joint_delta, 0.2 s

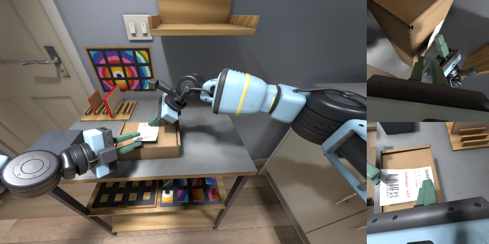R joints 126 21 -90 81 -76 49 -34, 625 45 881, 19 66 -73, 98 -9 18, 0. L joints 151 50 -133 130 163 24 -137, 529 88 898, 61 -73 -32, 42 -4 90, 20. Torso joints 285. Base. Camera 235 -13 1195, 76 -12 -64, -15 -99 0

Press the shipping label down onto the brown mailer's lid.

R498498498498500501499501 L502542494536460519481527 B500500500
